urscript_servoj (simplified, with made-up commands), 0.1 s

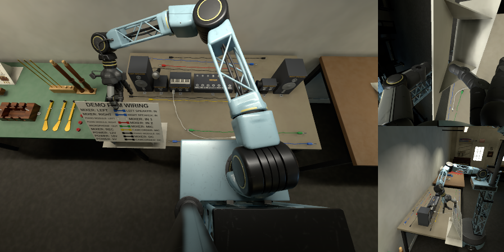R joints -10 80 70 83 143 -76 -102, 421 566 344, -62 1 -79, 79 -2 -62, 36, tips 0 -32 176, 30 122 159, 0 28 178, -30 124 157. Torso joints 787. Base. Head 0 69. Camera -4 204 1112, 36 0 -93, 0 -100 0
servoj([-0.1687, 1.3970, 1.2180, 1.4479, 2.4901, -1.3209, -1.7725])
rq_move(195)
set_thumb([0.000, -0.032, 0.176])
set_index([0.030, 0.122, 0.159])
set_middle([0.000, 0.028, 0.178])
set_ring([-0.030, 0.124, 0.157])
set_torso([0.787])
set_base([0.000, 0.000, 0.0000])
set_head([0.0002, 1.2001])

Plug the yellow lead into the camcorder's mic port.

servoj([-0.1681, 1.3933, 1.2217, 1.4457, 2.4927, -1.3264, -1.7717])
rq_move(196)
set_thumb([0.000, -0.031, 0.176])
set_index([0.030, 0.125, 0.157])
set_head([0.0004, 1.1980])
